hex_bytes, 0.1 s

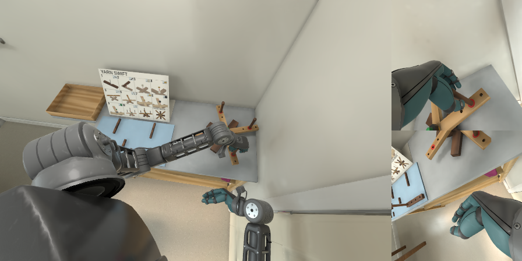R 41 706 49, -94 33 -12, 22 80 55, 10, tips 15 34 125, 21 59 125, 4 59 125, -12 60 122. L 208 730 277, 3 100 6, -100 4 -4, 29, tips 15 -25 124, 24 -69 125, 6 -69 125, -10 -40 66. Base. Head 61 62. Camera 878, 0 88 47, 100 0 0

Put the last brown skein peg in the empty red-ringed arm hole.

800800800800800800E538008008008008008008008008008008008007EF821739800800800B38800800800800800800800800800800800800800800800800800
